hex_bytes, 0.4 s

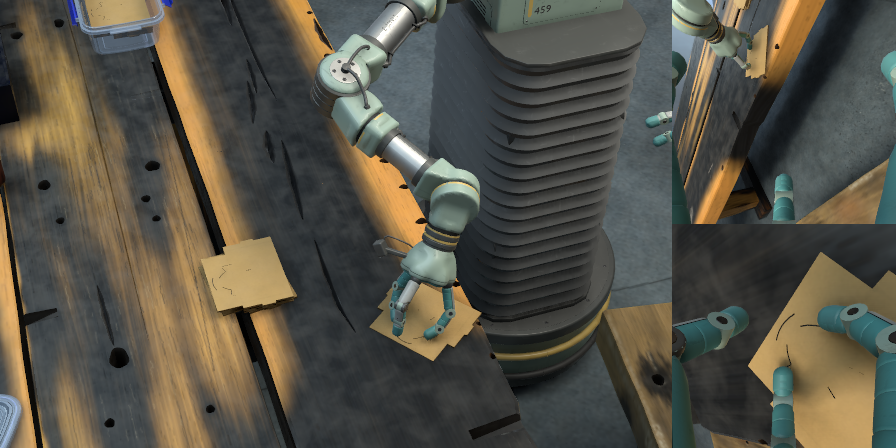R 109 1454 1260, -32 83 -45, 48 55 68, 59, tips 0 -38 146, 33 18 147, -32 18 147. L 564 1267 1491, -86 49 -13, 11 44 89, 142, tips 0 82 147, 71 -41 147, -71 -41 147. Camera 1482, -1 69 72, 100 1 0

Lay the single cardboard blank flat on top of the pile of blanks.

7F985D7C880080080091880080080080180C7FC800800800800800800800800800000800800800800800800800800800
